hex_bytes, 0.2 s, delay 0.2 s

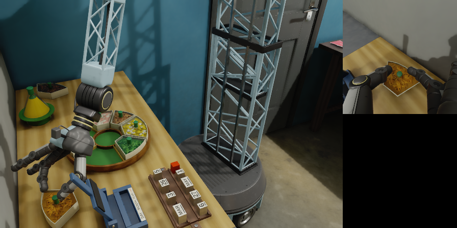R -318 615 551, -34 63 -70, -90 1 44, 38, tips 0 -32 175, 30 125 157, 0 30 178, -30 124 158. Camera 1525, 0 56 83, 100 0 0

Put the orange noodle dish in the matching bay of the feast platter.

7D57F980F800800800C2E80081B80D8008008008007E280F800800800
